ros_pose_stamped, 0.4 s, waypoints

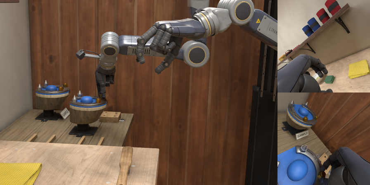R 371 -432 143, 0 -1 -100, -17 -98 1, 2, tips 8 35 123, 17 59 125, 7 45 63, -10 43 56, -22 41 51. L 453 168 361, 50 -7 -87, -86 7 -50, 36, tips 15 -21 125, 24 -72 125, 6 -72 125, -10 -40 66, -21 -39 59. Base. Camera 847 976 501, -40 -89 -23, -91 41 2
right_pose: {position: {x: 0.3709, y: -0.4318, z: 0.1427}, orientation: {x: 0.996, y: -0.087, z: -0.001, w: 0.004}}
right_gripper: {position: 0.0020}
right_thumb: {thumb_x: 0.0075, thumb_y: 0.0351, thumb_z: 0.1229}
right_index: {index_x: 0.0170, index_y: 0.0591, index_z: 0.1248}
right_middle: {middle_x: 0.0069, middle_y: 0.0452, middle_z: 0.0626}
right_ring: {ring_x: -0.0100, ring_y: 0.0430, ring_z: 0.0562}
right_little: {little_x: -0.0217, little_y: 0.0414, little_z: 0.0508}
left_pose: {position: {x: 0.4534, y: 0.1681, z: 0.3606}, orientation: {x: -0.653, y: 0.712, z: -0.201, w: 0.163}}
left_gripper: {position: 0.0359}
left_thumb: {thumb_x: 0.0152, thumb_y: -0.0212, thumb_z: 0.1247}
left_index: {index_x: 0.0235, index_y: -0.0723, index_z: 0.1253}
left_middle: {middle_x: 0.0059, middle_y: -0.0720, middle_z: 0.1251}
left_ring: {ring_x: -0.0097, ring_y: -0.0403, ring_z: 0.0662}
left_little: {little_x: -0.0215, little_y: -0.0389, little_z: 0.0595}
base: {forward: 0.0000, left: 0.0000, turn_left: 0.000}

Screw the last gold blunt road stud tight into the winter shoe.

right_pose: {position: {x: 0.3698, y: -0.4313, z: 0.1439}, orientation: {x: 0.996, y: -0.088, z: -0.003, w: 0.002}}
right_gripper: {position: 0.0000}
right_thumb: {thumb_x: 0.0094, thumb_y: 0.0374, thumb_z: 0.1221}
right_index: {index_x: 0.0169, index_y: 0.0572, index_z: 0.1238}
right_middle: {middle_x: 0.0068, middle_y: 0.0445, middle_z: 0.0634}
right_ring: {ring_x: -0.0101, ring_y: 0.0432, ring_z: 0.0561}
right_little: {little_x: -0.0213, little_y: 0.0414, little_z: 0.0508}
left_pose: {position: {x: 0.4527, y: 0.1686, z: 0.3607}, orientation: {x: -0.653, y: 0.712, z: -0.202, w: 0.163}}
left_gripper: {position: 0.0356}
left_thumb: {thumb_x: 0.0153, thumb_y: -0.0212, thumb_z: 0.1248}
left_index: {index_x: 0.0236, index_y: -0.0722, index_z: 0.1253}
left_middle: {middle_x: 0.0059, middle_y: -0.0719, middle_z: 0.1252}
left_ring: {ring_x: -0.0098, ring_y: -0.0405, ring_z: 0.0655}
left_little: {little_x: -0.0213, little_y: -0.0388, little_z: 0.0595}
base: {forward: 0.0001, left: -0.0001, turn_left: 0.000}
